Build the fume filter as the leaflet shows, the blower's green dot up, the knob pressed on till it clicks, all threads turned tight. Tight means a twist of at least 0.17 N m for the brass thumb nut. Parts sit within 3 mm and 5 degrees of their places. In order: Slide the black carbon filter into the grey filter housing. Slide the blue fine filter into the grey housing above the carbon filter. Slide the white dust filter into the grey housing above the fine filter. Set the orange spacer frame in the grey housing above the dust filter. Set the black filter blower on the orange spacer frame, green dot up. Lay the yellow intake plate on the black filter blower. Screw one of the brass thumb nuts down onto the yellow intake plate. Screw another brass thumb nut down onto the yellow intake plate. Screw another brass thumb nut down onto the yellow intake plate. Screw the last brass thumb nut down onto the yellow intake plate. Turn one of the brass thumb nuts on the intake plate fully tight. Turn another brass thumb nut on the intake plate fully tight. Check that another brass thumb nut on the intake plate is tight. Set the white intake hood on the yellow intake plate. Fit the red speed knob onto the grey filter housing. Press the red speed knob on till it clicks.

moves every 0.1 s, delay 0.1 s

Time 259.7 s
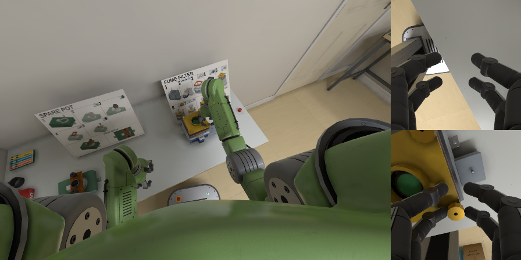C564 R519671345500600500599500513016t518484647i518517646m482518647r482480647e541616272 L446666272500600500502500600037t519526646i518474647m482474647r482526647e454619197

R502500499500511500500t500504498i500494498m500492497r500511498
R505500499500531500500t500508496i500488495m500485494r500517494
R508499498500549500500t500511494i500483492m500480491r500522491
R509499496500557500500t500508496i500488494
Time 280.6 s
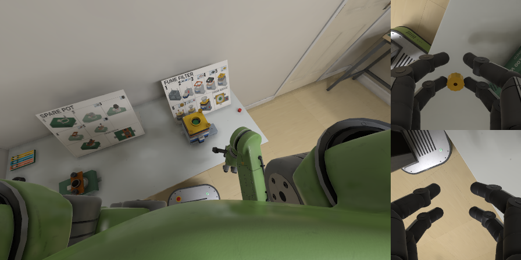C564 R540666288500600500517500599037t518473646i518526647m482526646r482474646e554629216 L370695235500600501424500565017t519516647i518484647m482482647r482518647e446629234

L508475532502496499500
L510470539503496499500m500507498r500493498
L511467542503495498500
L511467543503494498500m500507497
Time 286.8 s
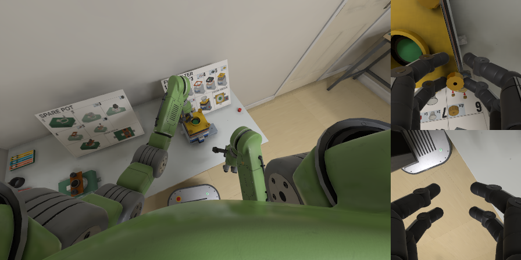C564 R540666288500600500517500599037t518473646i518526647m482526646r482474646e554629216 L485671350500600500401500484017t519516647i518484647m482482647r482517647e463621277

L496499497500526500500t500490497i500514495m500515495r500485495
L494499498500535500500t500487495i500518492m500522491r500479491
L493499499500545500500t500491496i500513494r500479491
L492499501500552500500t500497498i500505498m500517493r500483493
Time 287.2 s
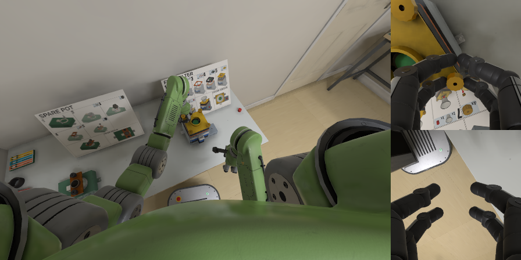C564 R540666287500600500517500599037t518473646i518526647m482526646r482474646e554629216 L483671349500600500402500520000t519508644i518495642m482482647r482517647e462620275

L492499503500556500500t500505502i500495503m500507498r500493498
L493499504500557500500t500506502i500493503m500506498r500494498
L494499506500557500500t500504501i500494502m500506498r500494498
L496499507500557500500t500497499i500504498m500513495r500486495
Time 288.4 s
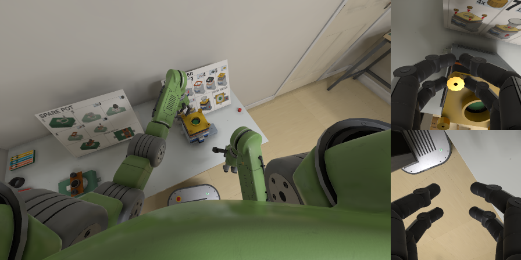C564 R540666288500600500517500599037t518473646i518526647m482526646r482474646e554629216 L482671357500600499587500550005t519512645i518491645m482482647r482518647e463610283

L508499500500557500500t500489495i500514493m500521491r500478490
L508499498500557500500t500492496
L508499496500556499500t500497499i500504498m500516494r500482493
L507499495500552499500t500505502i500494503m500506498r500493498
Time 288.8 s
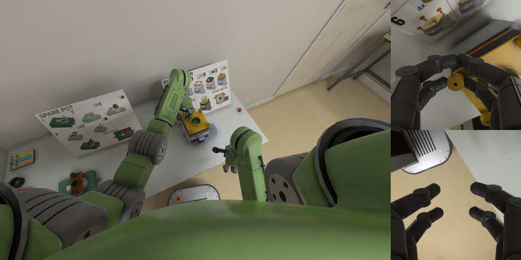C564 R540666288500600500517500599037t518473646i518526647m482526646r482474646e554629216 L485671358500600500596500471000t519507643i518496642m482483646r482518647e464606284

L504499496500534500500t500506502i500493503m500505498r500494498
Lm500506498
Lt500497499i500503498m500513495r500487495
L499499500500500499500t500490496i500513494m500520492r500479492
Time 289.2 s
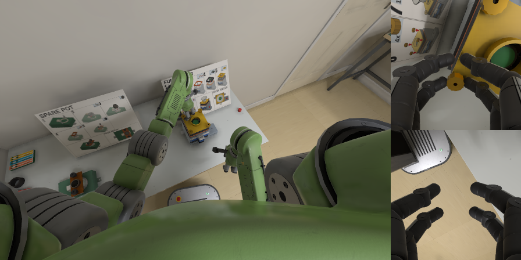C564 R540666288500600500517500599037t518473646i518526647m482526646r482474646e554629216 L488671357500600500570500428007t519513645i518490645m482482647r482518647e465605283

Lt500490496i500514494m500521492r500478491
Li500509496m500521492
Lt500498499i500504498m500516494r500483493
L500499499500499500500t500502500i500498500m500511496r500488495
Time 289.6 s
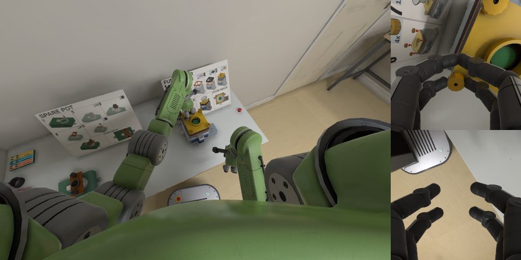C564 R540666288500600500517500599037t518473646i518526647m482526646r482474646e554629216 L487671357500600500570499428000t519508643i518496642m482483646r482518647e465605283

L499499499500494500500t500510502i500488503m500502499r500497498
Re500501500 L496499501500475500500t500514503i500482504m500495500r500504500e499496501
L493499502500456500500m500495500r500505500
L492499502500446500500m500495500
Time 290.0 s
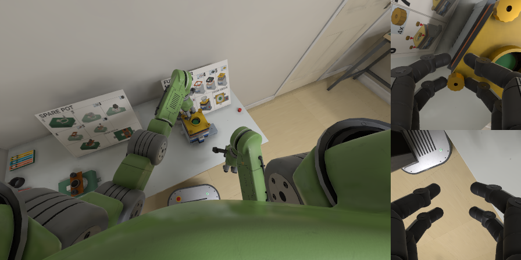C564 R540666288500600500517500599037t518473646i518526647m482526646r482474646e554629216 L486671357500600500585500447020t519519646i518483645m482480646r482520646e465605283

L491500500500444501500m500498500
L491499499500444501500
L491499497500444500500
L492500495500444500500
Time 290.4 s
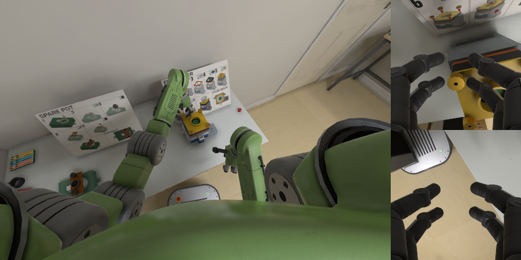C564 R540666288500600500517500599037t518473646i518526647m482526646r482474646e554629216 L483671358500600500597500524029t519523646i518478646m482477646r482523646e463607283

L493500494500443500500r500499500
L494500492500443500500
L495499492500444500500
L497500491500444500500
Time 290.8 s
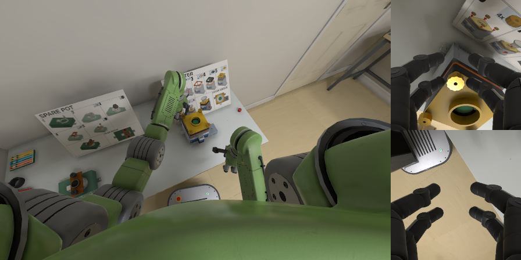C564 R540666288500600500517500599037t518473646i518526647m482526646r482474646e554629216 L480671356501600500548500588029t519523647i518478646m482477646r482522646e462612281

L498500491500444500500
L500499491500444500500
L502499490499444500500
L504499491499444500500
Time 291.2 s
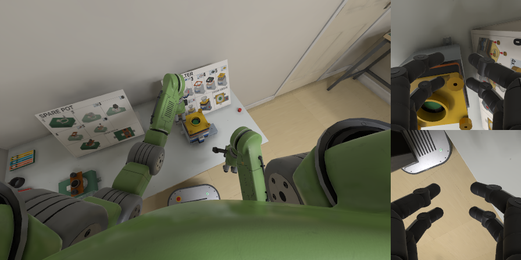C564 R540666288500600500517500599037t518473646i518526647m482526646r482474646e554629216 L480671352500600501470500595029t519523647i518478646m482477646r482522646e461616278

L505500493500444500500
L506500494500444500500
L507499495500444500500
L508499497500444500500
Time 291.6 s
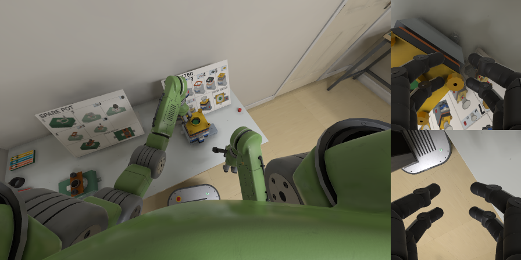C564 R540666288500600500517500599037t518473646i518526647m482526646r482474646e554629216 L482671349500600500410500543029t519523647i518478646m482477646r482522646e462620276

L508500498500447500500
L505500499500466500500
hold
hold
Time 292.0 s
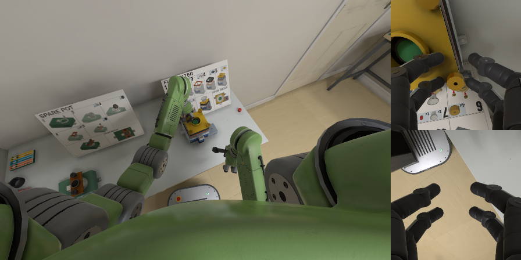C564 R540666288500600500517500599037t518473646i518526647m482526646r482474646e554629216 L485672349500600500401500484029t519523647i518478646m482477646r482522646e463622276

hold
L499499498t500495500i500505500m500505500r500495500
L499499497500502500500i500509500m500510500
Lt500495500i500504500m500505500r500495500
L499500498500502500500t500495500i500504500m500499500r500499500
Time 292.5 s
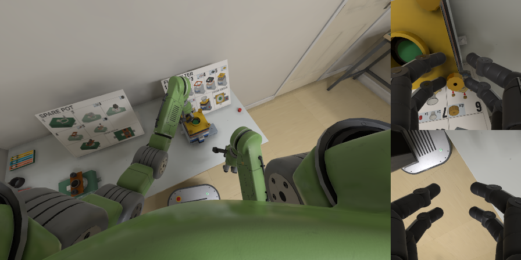C564 R540666288500600500517500599037t518473646i518526647m482526646r482474646e554629216 L485671349500600500401500485021t519519647i518481646m482480647r482519647e463622276

L499500499500503500500t500498500i500501500m500502499
L498500499500507500500t500497499i500506499m500509498r500493498
L496499499500524500500t500494497i500512496m500516495r500486495
L493499500500543500500t500489495i500517492m500522491r500480492
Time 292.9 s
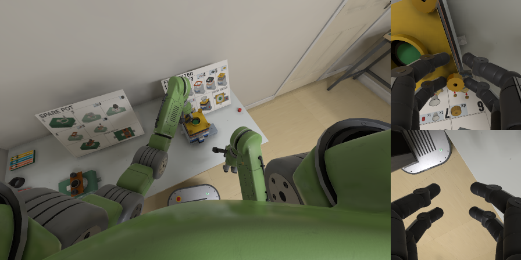C564 R540666288500600500517500599037t518473646i518526647m482526646r482474646e554629216 L485671349500600500400500491013t519515646i518485646m482481647r482519647e463622276

L491499502500553500500i500514493r500479492
L491499503500556500500i500508496m500521491
L492499504500556500500t500502501i500498501m500512496r500489496
L494499506500556500500t500506502i500492503m500506498r500495498
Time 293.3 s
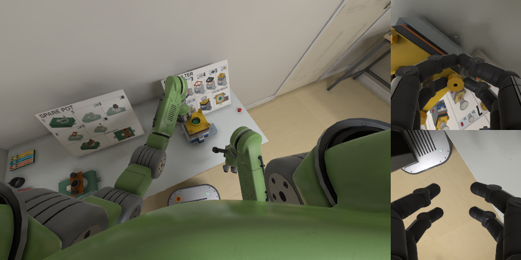C564 R540666288500600500517500599037t518473646i518526647m482526646r482474646e554629216 L481671350500600500418500557000t519508643i518496642m482483647r482518647e461620276

L496499507500556500500
L497499507500556500500t500502500i500497501m500509497r500492497
L499499507500556500500t500494498i500508497m500517494r500484494
L500499507501556500500t500490496i500513494m500521491r500479492
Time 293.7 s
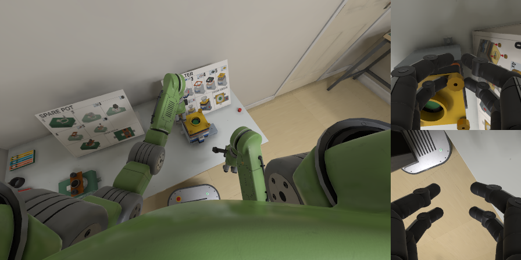C564 R540666288500600500517500599037t518473646i518526647m482526646r482474646e554629216 L480672353500600499484501599008t519513645i518490644m482482647r482519646e461616278

L502499507501556500500t500492497
L504499507500556500500t500496498i500507497
L506499506500556500500t500502501i500498501m500511496r500489496
L507499504500556499500t500506502i500492503m500505498r500495498
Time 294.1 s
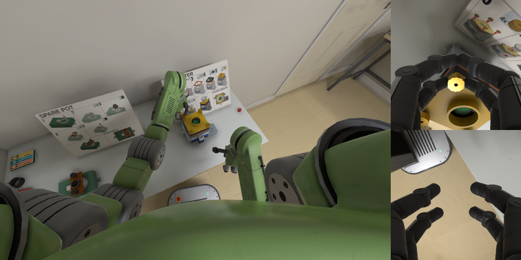C564 R540666288500600500517500599037t518473646i518526647m482526646r482474646e554629216 L480672356499600500561501579000t519508643i518496642m482483646r482518646e462612281

L507499502500556499500r500495499
L508499501500556500500t500502500i500497501m500509497r500492497
L509499499501556500500t500494498i500508497m500516494r500484494
L509499497500556499500t500490496i500514494m500521491r500479491
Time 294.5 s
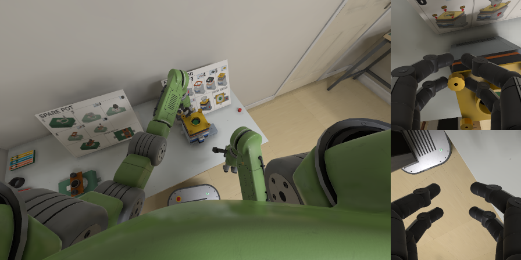C564 R540666287500600500517500599037t518473646i518526647m482526646r482474646e554629216 L484672358500600499599500510008t519513645i518490644m482483646r482519647e464608283

L508499495500556499500t500492497i500511495r500480492
L507499495500552500500t500498499i500503498m500517493r500484494
L504499496500533500500t500506502i500493503m500507498r500495499
L501499497500513500500t500507502i500492503m500506498r500496499
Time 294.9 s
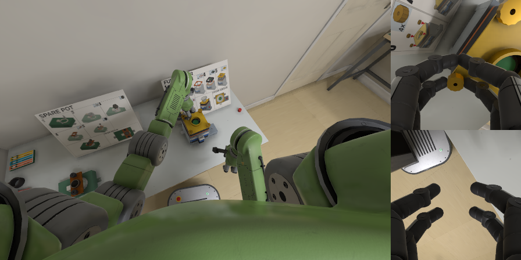C564 R540666287500600500517500599037t518473646i518526647m482526646r482474646e554629216 L487672357500600500582500443000t519508643i518496642m482483646r482517646e465606283

Lt500505502
Lt500497499i500503499m500513496r500488496
Lt500490496i500512494m500521492r500481492
Li500513494m500522491r500480492
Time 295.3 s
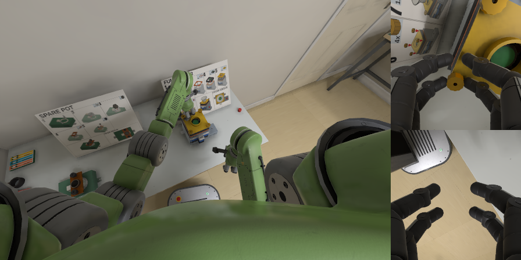C564 R540666288500600500517500599037t518473646i518526647m482526646r482474646e554629216 L487672356500600500569500428008t519513645i518490644m482482647r482518646e465606283

hold
L499499499500499500500t500497499i500505498m500520492r500482493
L499499499500498500500t500503501i500498501m500512496r500489496
L498499499500489500500t500511503i500486504m500501499r500500499
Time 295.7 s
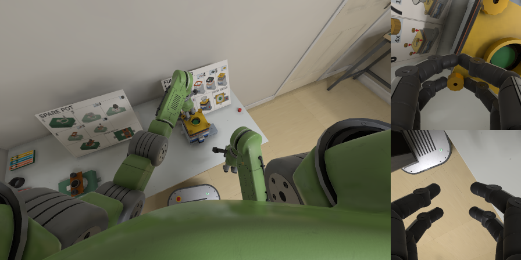C564 R540666288500600500517500599037t518473646i518526647m482526646r482474646e554629216 L487672356500600500570500428000t519508643i518496642m482483646r482517646e465606283

L495499501500469500500t500514503i500482504m500495500r500505500
L493499502500452500500i500485504m500495500r500505501
L491499502500445500500i500492502m500496500r500505501
L491499501501444500500m500498500r500502500
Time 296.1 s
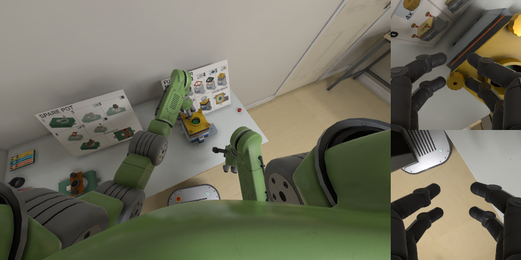C564 R540666288500600500517500599037t518473646i518526647m482526646r482474646e554629216 L486672357500600499595500470027t519522646i518479646m482478647r482522647e464607283

L491499498501443500500
L491499496500443500500m500501500
L492499495500444500500
L493499494500444500500
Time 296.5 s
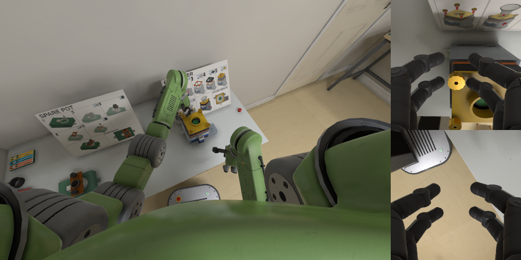C564 R540666288500600500517500599037t518473646i518526647m482526646r482474646e554629216 L482671357500600500587500549029t519523646i518478647m482477647r482523646e463611282

L494500492500444500500
L496500492500444500500
L497500491500444500500
L499499490500444500500
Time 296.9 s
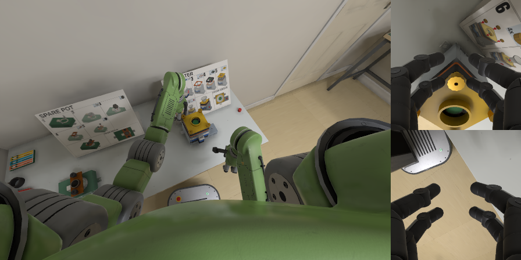C564 R540666288500600500517500599037t518473646i518526647m482526646r482474646e554629216 L480671354500600500524500597029t519523646i518478647m482478647r482523646e461615280

L501500490499444500500
L503499492500444500500
L504500492500444500500
L505499493500443500500
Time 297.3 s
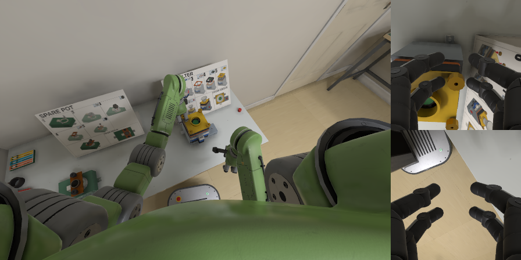C564 R540666288500600500517500599037t518473646i518526647m482526646r482474646e554629216 L480671351500600501446499584029t519523646i518478647m482478647r482523646e461619277

L506500494499444500500
L507499496499444500500
L509499497500444500500
L507499498500452500500
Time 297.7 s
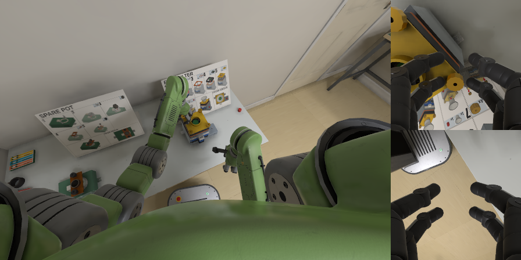C564 R540666288500600500517500599037t518473646i518526647m482526646r482474646e554629216 L483671349500600500402500518029t519523646i518478647m482478647r482523646e462622276

L504500499500473500500
L501499499
L499500499500499500500
L499499499
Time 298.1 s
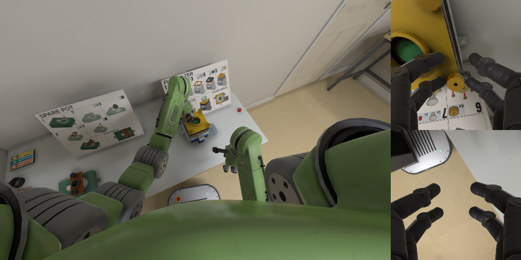C564 R540666288500600500517500599037t518473646i518526647m482526646r482474646e554629216 L485671349500600500401500484029t519523646i518478647m482478647r482523646e463623276

hold
Lt500496500i500505500m500504500r500496500
L500500498500502500500t500491500m500505500r500490500
Lt500496500i500505500m500505500r500495500
L499500498500503500500t500496500i500505500m500502500r500499500
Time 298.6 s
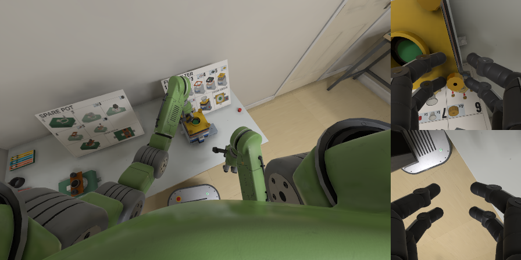C564 R540666288500600500517500599037t518473646i518526647m482526646r482474646e554629216 L485671349500600500401500485022t519519646i518481647m482480647r482519647e463623276

Lt500499500i500503499m500504499r500496499
L499500498500502500500t500495498i500508497m500510497r500490497
L498500499500511500500t500491496i500514494m500517494r500483494
L494500499500531499500t500489495i500516492m500521491r500479491
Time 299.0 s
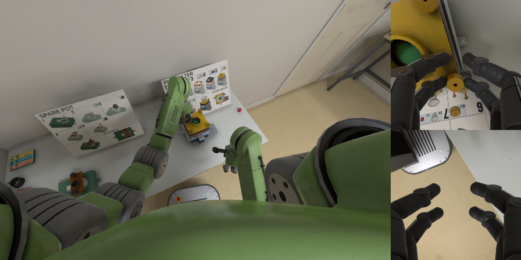C564 R540666288500600500517500599037t518473646i518526647m482526646r482474646e554629216 L485672349500600500401500488012t519515646i518486646m482481647r482518647e463623276

L492499500500547499500i500511494
L491499502500554500500t500497499i500504498m500518493r500482493
L492499503501556500500t500504502i500494503m500507498r500492498
L493499504501557500500t500506503i500491504m500504499r500495499
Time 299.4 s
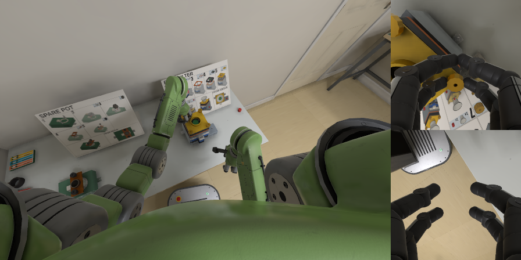C564 R540666288500600500517500599037t518473646i518526647m482526646r482474646e554629216 L482672349500600500410500544000t519508643i518496641m482482646r482517646e462621276

L494499506500556500500t500504502i500494503m500506498r500493498
L496499507500556500500t500497498i500505498m500514494r500485494
L498499507500556500500t500491496i500513494m500520492r500478491
L500499507500556500500m500520492r500479491
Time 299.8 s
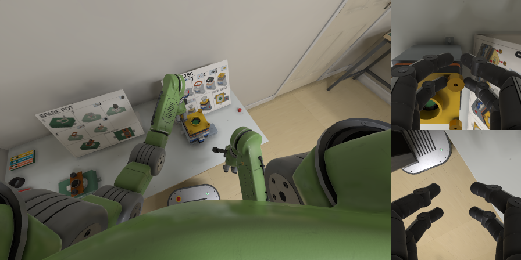C564 R540666288500600500517500599037t518473646i518526647m482526646r482474646e554629216 L480672352500600500471500596006t519512645i518490644m482482647r482518647e461618278

L501499507501556500500m500519492
L503499507501556500500t500501500i500499500m500512495r500486494
L505499506500556500500t500506502i500492503m500503499r500494498
L506499505500556500500i500492503
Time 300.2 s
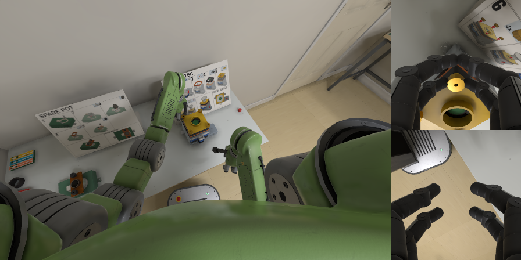C564 R540666287500600500517500599037t518473646i518526647m482526646r482474646e554629216 L480672355500600500549500587000t519508643i518495642m482483646r482518647e462615281

L507499503500556499500t500501501i500499501m500509497r500489497
L508499501500556499500t500493497i500510496m500517493r500481493
L508499500500556500500t500491496i500513494m500520492r500478491
L508499498501556500500
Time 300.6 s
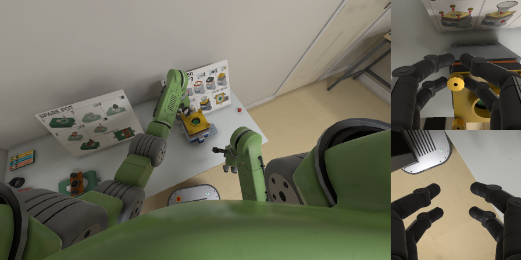C564 R540666287500600500517500599037t518473646i518526647m482526646r482474646e554629216 L483672358500600499597500525002t519510644i518493643m482482646r482518647e463611283

L508499496501556500500t500497499i500504498m500517493r500481492
L508499494500556500500t500504502i500494502m500507498r500491497
L506499494500548500500t500506503i500491504m500504499r500495499
L503499496500527499500t500504501i500494502m500506498r500493498
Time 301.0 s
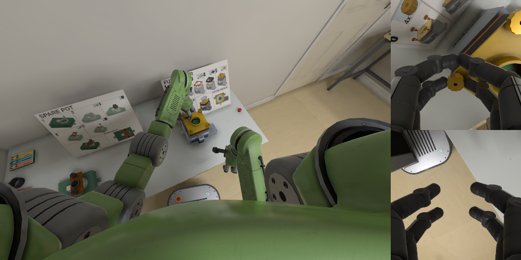C564 R540666287500600500517500599037t518473646i518526647m482526646r482474646e554629216 L487672357499600500585501447000t519509644i518495642m482482646r482518646e465608283

L500499498500509500500t500497499i500504498m500514495r500486495
Lt500491496i500513494m500521492r500479492
Lr500479491
Li500507497m500520492
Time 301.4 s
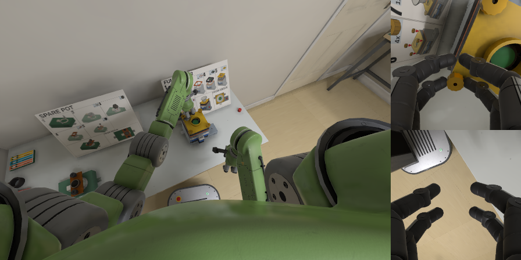C564 R540666288500600500517500599037t518473646i518526647m482526646r482474646e554629216 L487672357500600500569500428000t519509644i518495642m482482646r482517647e465607282

Li500505498m500519492r500481492
L499499498500498500500t500502500i500498500m500512495r500488495
L497499499500490500500t500510503i500488504m500501499r500499499
L495499501500471500500t500514503i500482505m500496500r500505500
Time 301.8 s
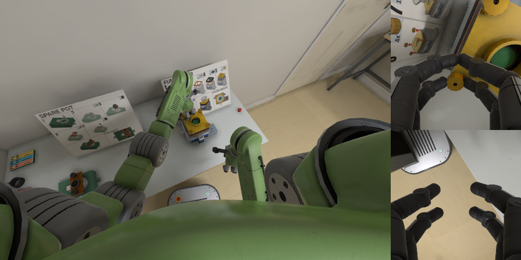C564 R540666287500600500517500599037t518473646i518526647m482526646r482474646e554629216 L487672356500600500571500430000t519509643i518495642m482482646r482517646e465608282

L493499502500454500500m500496500r500506500
L491499501500445500500m500496500r500505500
L491499500500444500500m500498500r500502500
L491500499500444500500
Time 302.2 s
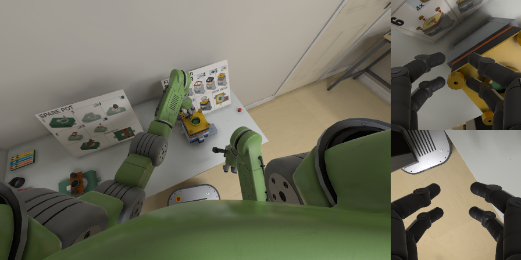C564 R540666288500600500517500599037t518473646i518526647m482526646r482474646e554629216 L484672358500600500599500488028t519522646i518478647m482477646r482523646e464609283

L492500497500444500500
L492499495501443500500
L493499494501443500500
L494500492500444500500
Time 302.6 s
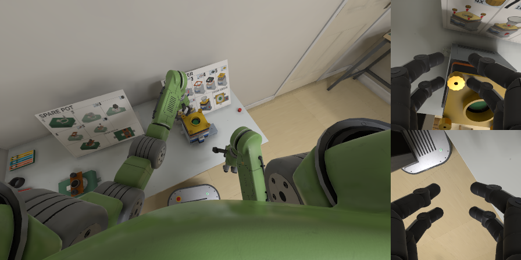C564 R540666288500600500517500599037t518473646i518526647m482526646r482474646e554629216 L481672356500600500576500565029t519522646i518478647m482477646r482523646e462613282

L495500492499444500500
L497499491500444500500
L499499491500444500500
L501499490500444500500
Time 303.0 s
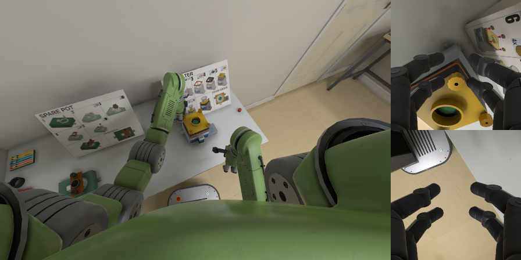C564 R540666288500600500517500599037t518473646i518526647m482526646r482474646e554629216 L480671354500600501506499600029t519522646i518478647m482477646r482523646e461617279

L502500490499444500500
L504500492499444500500
L505500493500444500500
L506499494500444500500
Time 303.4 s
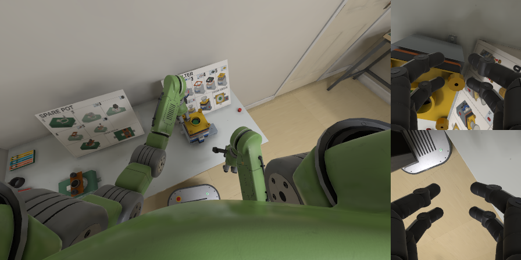C564 R540666288500600500517500599037t518473646i518526647m482526646r482474646e554629216 L481672350500600500431500573029t519522646i518478647m482477646r482523646e461621277

L507499495500444500500
L508499497500444500500
L508500498500450500500
L504499499500470500500
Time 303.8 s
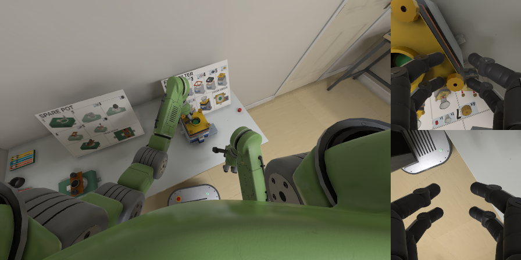C564 R540666288500600500517500599037t518473646i518526647m482526646r482474646e554629216 L484672349500600500400500501029t519522646i518478647m482477646r482523646e462623276

hold
hold
hold
L500500499500501500500t500497500i500504500m500503500r500496500
L500500499500502500500t500491500i500505500m500509500r500491500
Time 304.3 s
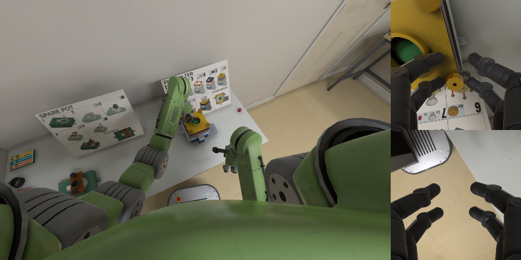C564 R540666288500600500517500599037t518473646i518526647m482526646r482474646e554629216 L485672349500600500401500484029t519522646i518478647m482477646r482523646e463624276

L500500499500503500500t500496500i500505500m500509500r500495500
L499500499500503500500t500496500i500505500m500501500r500495500
L499500498500503500500t499500500i500501499m500502499r500498499
L498500499500506500500t500496499i500506498m500508497r500492497
